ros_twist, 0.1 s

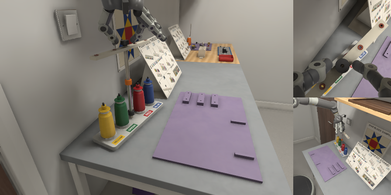R 795 -39 327, 27 -44 -86, -84 -54 1, 36, tips 0 -30 176, 30 121 160, 0 29 178, -30 123 158. Base. Camera 511 503 404, 33 -83 -44, -94 -35 -4

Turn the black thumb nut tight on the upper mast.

twist: {linear: {x: -0.006, y: -0.003, z: 0.000}, angular: {x: 0.03, y: 0.02, z: 1.58}}
gripper: {position: 0.035}
thumb: {thumb_x: 0.000, thumb_y: 0.010, thumb_z: 0.001}
index: {index_x: 0.000, index_y: 0.000, index_z: 0.000}
middle: {middle_x: 0.000, middle_y: 0.000, middle_z: 0.000}
ring: {ring_x: 0.000, ring_y: 0.000, ring_z: 0.000}
cmd_vel: {linear: {x: 0.000, y: 0.000}, angular: {z: 0.00}}
